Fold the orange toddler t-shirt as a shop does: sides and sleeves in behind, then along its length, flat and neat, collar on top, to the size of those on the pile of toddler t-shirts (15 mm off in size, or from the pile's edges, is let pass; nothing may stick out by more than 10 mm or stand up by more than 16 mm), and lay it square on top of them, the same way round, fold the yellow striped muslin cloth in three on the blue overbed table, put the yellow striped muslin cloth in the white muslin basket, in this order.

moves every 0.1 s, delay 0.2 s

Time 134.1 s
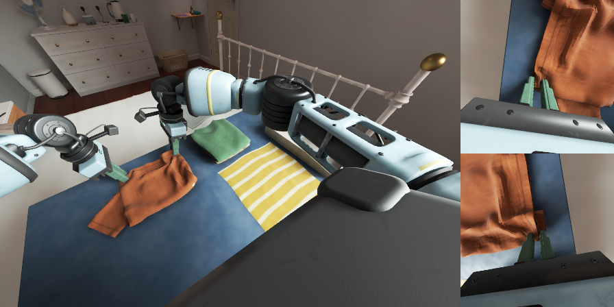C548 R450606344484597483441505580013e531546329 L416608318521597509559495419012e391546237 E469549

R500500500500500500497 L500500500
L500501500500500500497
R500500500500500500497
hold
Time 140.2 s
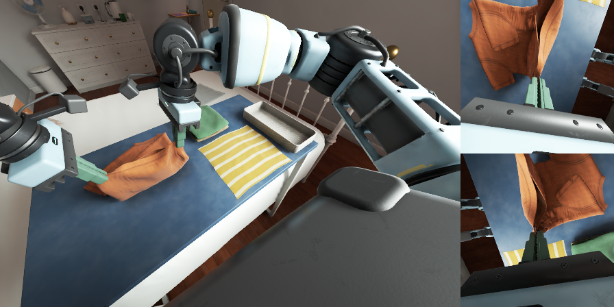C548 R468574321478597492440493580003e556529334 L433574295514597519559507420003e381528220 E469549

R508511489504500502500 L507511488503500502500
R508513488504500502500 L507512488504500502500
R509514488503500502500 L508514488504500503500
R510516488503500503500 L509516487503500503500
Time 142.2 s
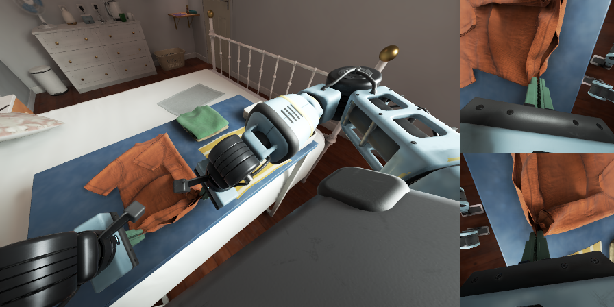C548 R482606301462592513444466576003e567545335 L447606274498592540556534424003e379544219 E469549

R500500500
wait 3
L499500501
hold
hold
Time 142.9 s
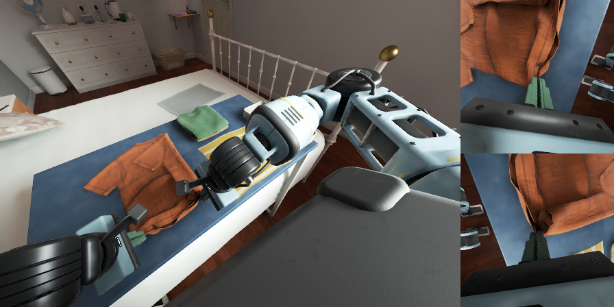C548 R482606301462592513444466576003e567545335 L447606274498592540556534424003e379544219 E469549

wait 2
R501499499500500499500 L501498499500500499500
R501497498499500499500 L501497498499500499500
R502496498498500498500 L501496497498500498500
R503496497497500497500 L502496497497500498500
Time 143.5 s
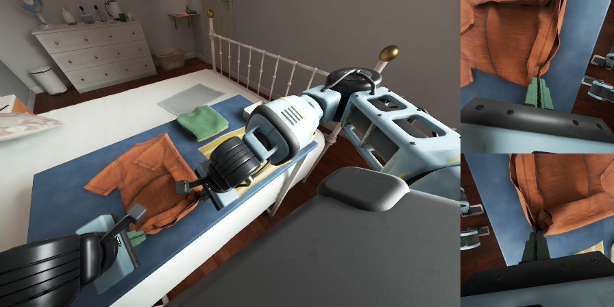C548 R483606300463592513444467576003e567544335 L447606274499592540556533424003e379543218 E469549

R503497496497500497500 L503497496497500497500
R503499496497500498500 L503498495497500497500e499494498
R503500496497500498500e500496500 L503500495497500498500e500496500
R503500496497500498500 L504501495497500498500
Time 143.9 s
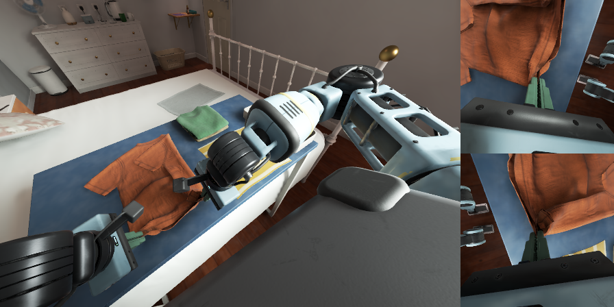C548 R484604299466594509443472577003e567543335 L448604273502593536557528423003e379542217 E469549

R503501496498500498500 L503501496497500498500
R503502496498500498500 L502501497
hold
L501501499
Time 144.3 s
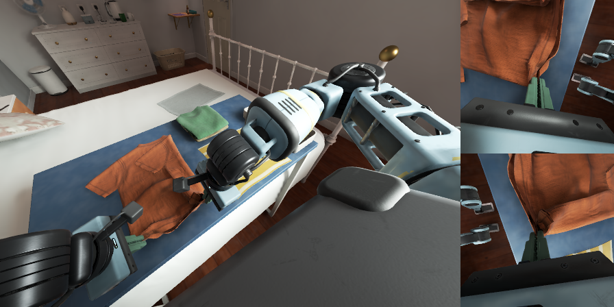C548 R485605297469595505442476578003e567542335 L449604271505595532558523422003e379542218 E469549

hold
hold
hold
R501499497498500499527 L502499498497501498527
R503499495496499498500 L504499496495501497500
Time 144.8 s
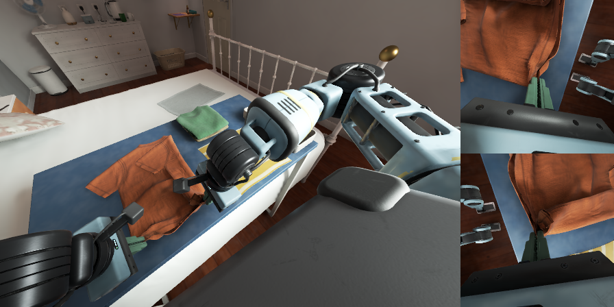C548 R485605297469595505442477578003e567542335 L450605270505595532558523422003e379542218 E469549

R504500494495499498500 L504500494496500497500
R505502493495500497500 L505502493496500497500
R506503492495500497500 L506503492495500496500
R506503492495500497500 L506502492495500496500
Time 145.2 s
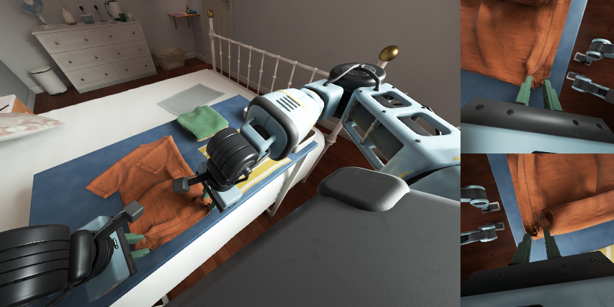C548 R487605295472596499441484579030e567543335 L451605268509596526558516420030e379542217 E469549

R507501491495500496500 L507501491495500496500
R507498491495500496500 L507499490494500496500
R504495494495500497500 L505495494495500497500
R502491498496500497500 L502490498497500497500
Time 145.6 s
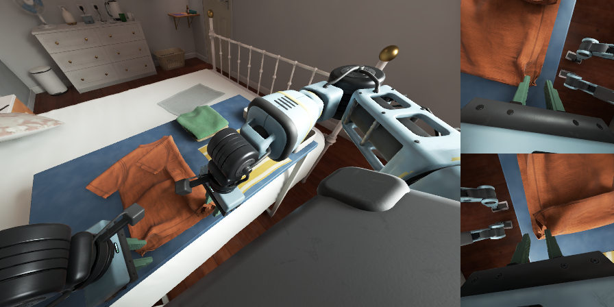C548 R490605291477597492440493580030e568543335 L454605265515597519559507420030e379543217 E469549

R501487500 L500486500498500498500e498489497
R500483499498500498500e499487500 L499484500498500499500
R499483500 L500483501
R498484502 L499484502
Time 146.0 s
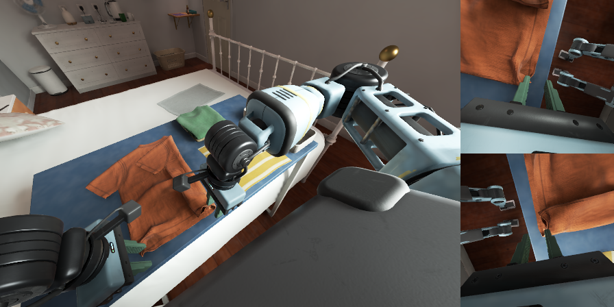C548 R491601290481597487440499580030e568540335 L455601264518597514559501419030e379539217 E469549

R498487503 L498486503
R497487505 L497487504
R497487505 L496488505500500499500
R497488504 L496489504
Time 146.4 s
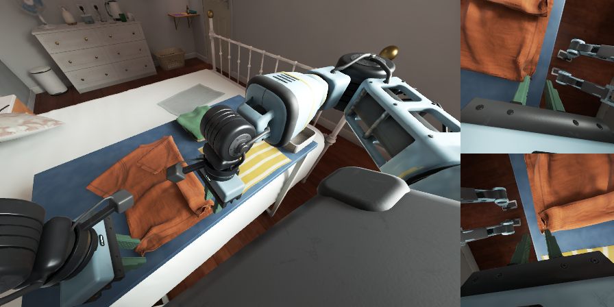C548 R490595291482597486440500580030e568537335 L454594265518597513559500419030e378536216 E469549

R498493503 L498493502
R499498501
hold
hold
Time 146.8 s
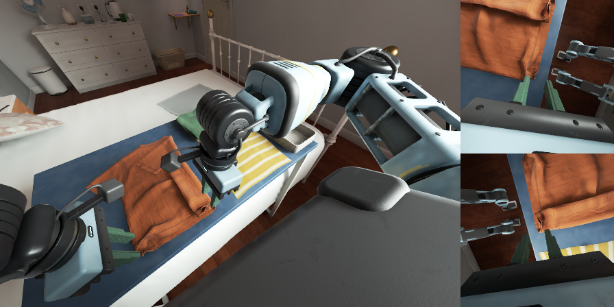C548 R489591293482597486440500580030e567535335 L453590266519597513559500419030e378535215 E469549

R498501503 L498500503
R496501506 L496501507
R495501509 L494501509
R494502510 L493502509
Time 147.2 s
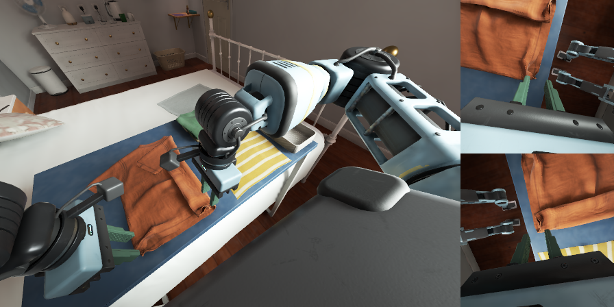C548 R488591294482597486440500580030e567536335 L452591268519597513559500419030e378535216 E469549

R493503510 L493503511
R493504510 L492504512500500501500
R494505510 L491504512
R494506509 L492505512
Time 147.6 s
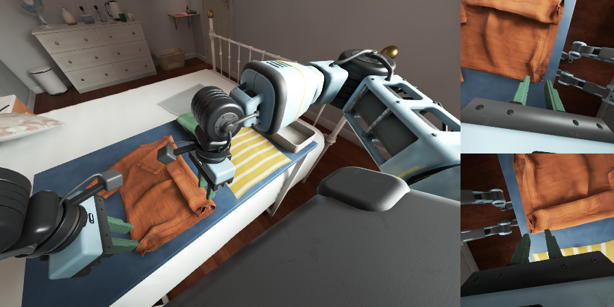C548 R485592298482597486440500580030e566537335 L449592272518597513559500419030e378536216 E469549

R495507506 L492507513
R496509505 L491508513e502501504
R497512505e497504500 L491509512
R498515504e499502500 L492510512500499500500
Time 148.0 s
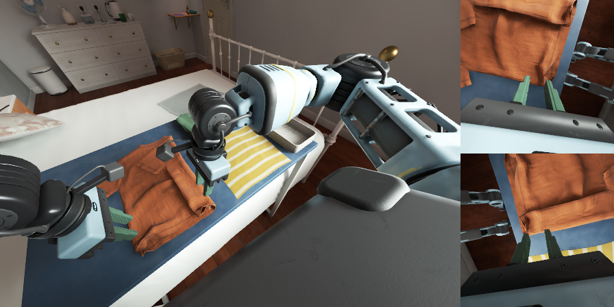C548 R483595301482597486440500580030e565538335 L445594278518598513559500419030e379537217 E469549

R498515502 L493512512
R499517500 L493516509
R500514500 L495515506
R501512499 L498513503
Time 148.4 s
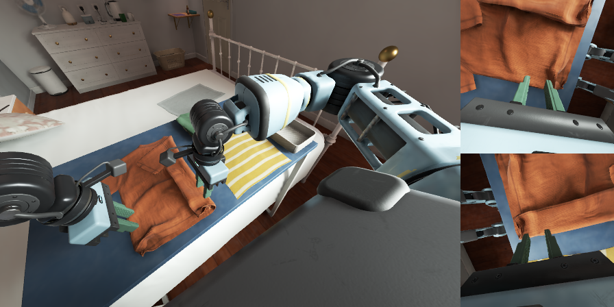C548 R482602302482597486440500580030e564541335 L442600282518598513560500420030e379539219 E469549

R502511498 L500512501
R501509498 L500511500
R501508498 L500510499
R501506498 L500508499
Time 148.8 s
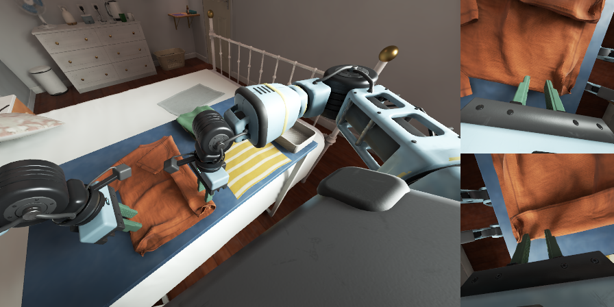C548 R482607302482597486440500580030e564544335 L441606283518598513560500420030e379542219 E469549

R501504499 L500505500
hold
hold
hold
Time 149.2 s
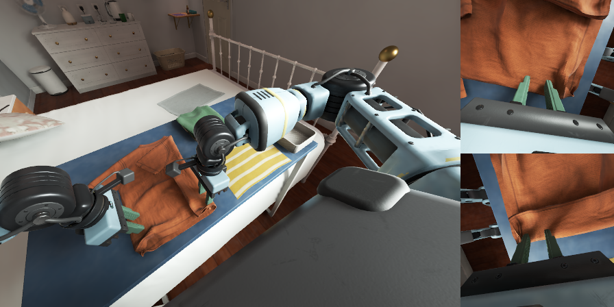C548 R483608301482597486440500580030e564545335 L441608283518598513560500420030e379544219 E469549

hold
hold
R500501500
R500502500
hold
R500502500
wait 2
L502500497
L504500494
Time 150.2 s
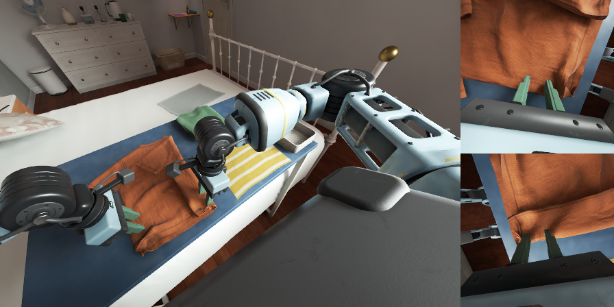C548 R483609301482597486440500580030e564545335 L441608283518597513560500420030e379544219 E469549

R500502499 L506500492
L507500490
L508501489
L509501488
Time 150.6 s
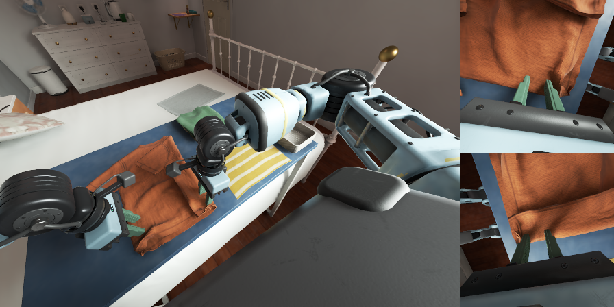C548 R483609301482597487440500580030e564545335 L443608280518597513560500420030e379544218 E469549

R500501500 L510500487500501500500
R500501500500500500500 L511500486
R500502500 L512500484
L513500482
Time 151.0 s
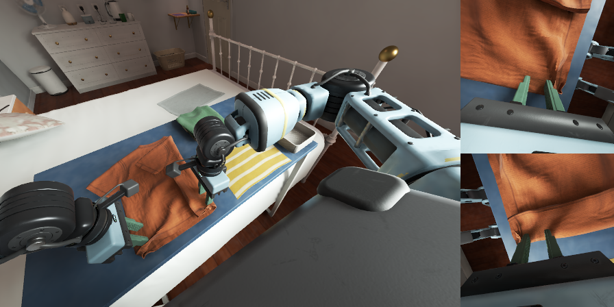C548 R483609301482597487440500580030e564545335 L447608275518597513559500419030e379544218 E469549

L513500482
L512499484
L509494487e501494502
L506488491
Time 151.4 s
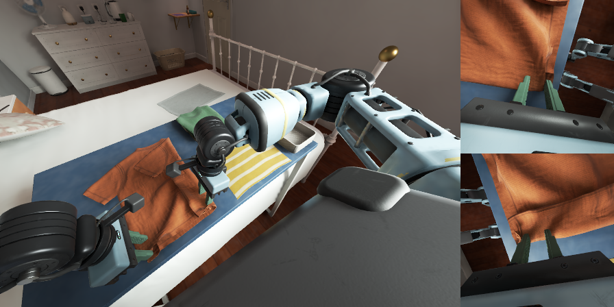C548 R483609301481597487440500580030e564545335 L453608267518597513559500419030e379545218 E469549

L504484496
L501483500
L499484501
L498484502
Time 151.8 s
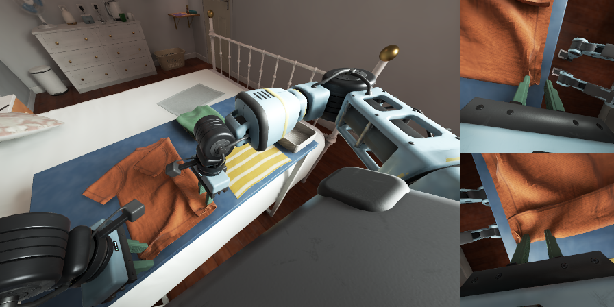C548 R483608301482597487440500580030e564545335 L455602264518597513559500419030e379540218 E469549

L498486503
L497488505
L497490505
L497492505
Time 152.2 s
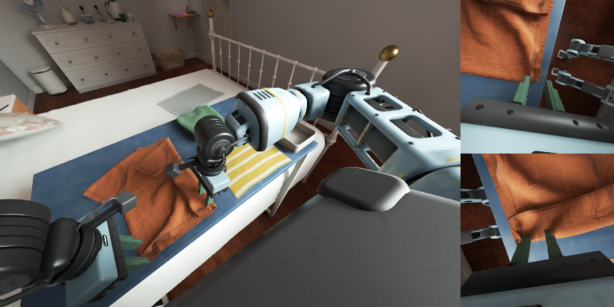C548 R483608301482597487440500580030e564545335 L455595265518597513559500419030e379537217 E469549

L498495503
hold
hold
hold
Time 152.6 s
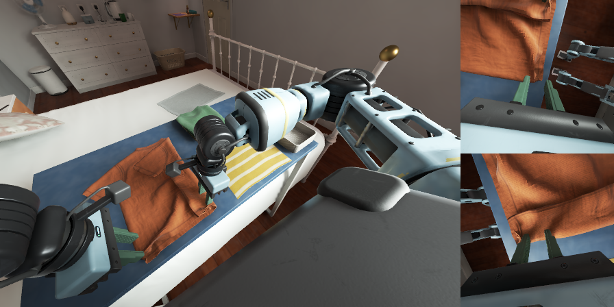C548 R483608301482597487440500580030e564545335 L454592266518597513559500419030e379536217 E469549

R500496500
R500492500
R500487501
R500484501
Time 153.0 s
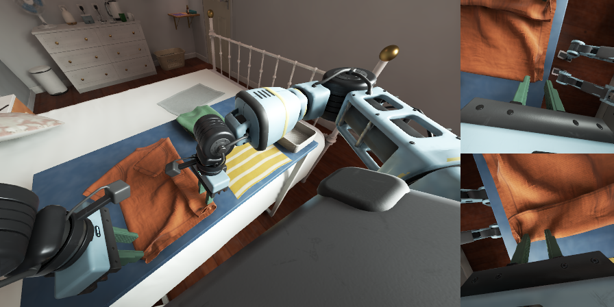C548 R483607301482597487440500580030e565544335 L454593266518597513559500419030e379536217 E469549

R501482503
R501481504
R501480507
R501481509
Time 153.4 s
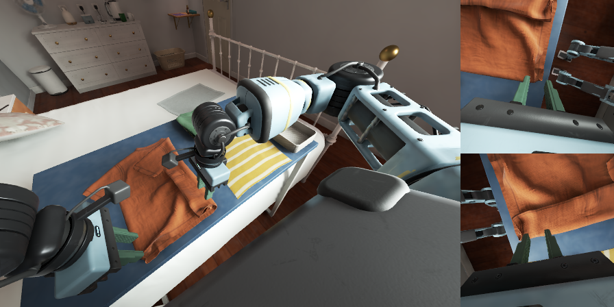C548 R483599302482597487440500580030e566541335 L454593266518597513559500419030e379536217 E469549

R501483511
R501486511
R501488510
R501491508
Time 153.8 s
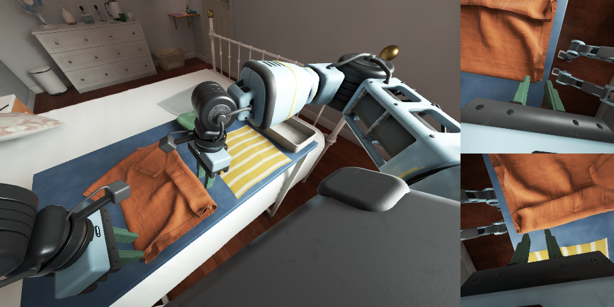C548 R483592307482597487440500580030e568537335 L454593266518597513559500419030e379536217 E469549

R501495504
hold
hold
hold
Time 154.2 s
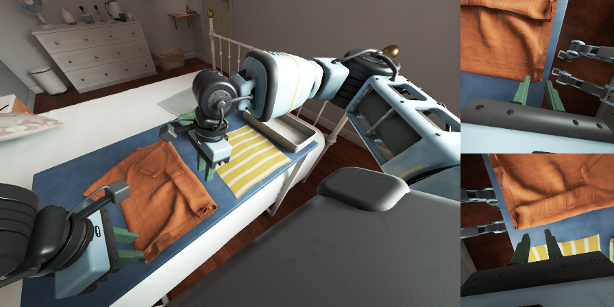C548 R484589309482597487440500580030e568536335 L454593266518597513559500419030e379536217 E469549

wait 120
B500499502
B502494510
B504488520
B506482531
B508477540
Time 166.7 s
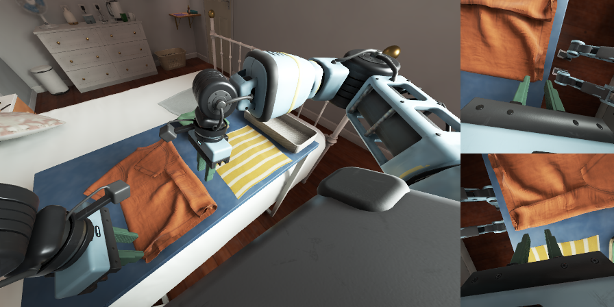C548 R484589309482597487440500580030e568536336 L454593267518597513559500419030e380536217 E469549

B510473547
B512470553
B513467558
B513465560
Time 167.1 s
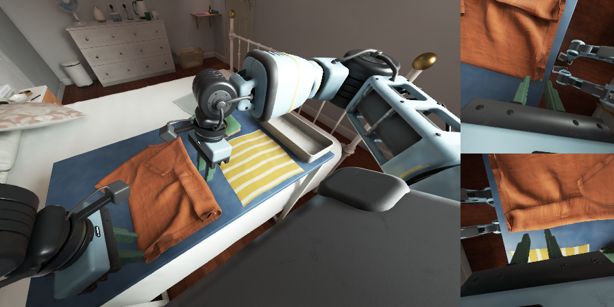C548 R484589309482597487440500580030e567536338 L454593267518597513559500419030e380536216 E469549

B513465560
B513467559
B512469556
B511472550
